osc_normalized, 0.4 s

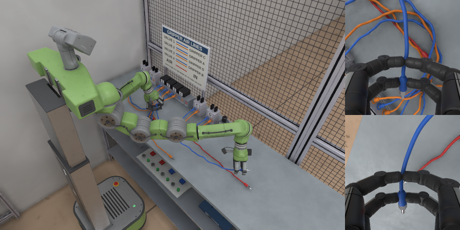R 481 -692 111, -15 -26 -95, 72 63 -29, 0, tips 19 -7 129, 18 7 131, -18 10 128, -18 -12 129. L 477 -39 109, 25 -21 -94, -74 59 -33, 0, tips 18 10 130, 18 -4 130, -18 -9 129, -18 13 128. Base. Camera -289 -1040 1217, 49 55 -68, 75 -66 1

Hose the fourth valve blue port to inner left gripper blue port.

[-0.001, 0.000, 0.000, 0.000, 0.000, 0.000, 1.00, 0.000, 0.000, 0.000, 0.000, 0.000, 0.000, 0.000, 0.000, 0.000, 0.000, 0.000, 0.000, 0.000, 0.000, 0.000, -0.004, 0.000, 0.000, 1.00, 0.000, 0.000, 0.000, 0.000, 0.000, 0.000, 0.000, 0.000, 0.000, 0.000, 0.000, 0.000, 0.021, 0.166, 0.002]
